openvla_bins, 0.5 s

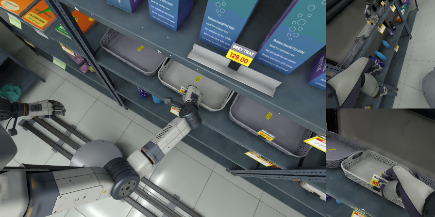R 109 -67 861, -15 -1 99, 47 -88 7, 0, tips 22 61 111, 21 70 126, 3 67 126, -12 69 122, -27 71 109. L -543 35 902, 9 25 96, -96 29 2, 41, tips 15 -19 124, 21 -75 126, 4 -74 125, -12 -75 122, -27 -77 109. Base. Camera 1767, -2 -34 -94

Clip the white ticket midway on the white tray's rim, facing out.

128 128 128 128 128 128 0 128 117 135 128 140 130 128 136 129 128 132 128 128 132 128 128 128 128 128 128 128 108 128 128 128 128 128 128 128 128 128 128 128 128 128 128 128 128 128 128
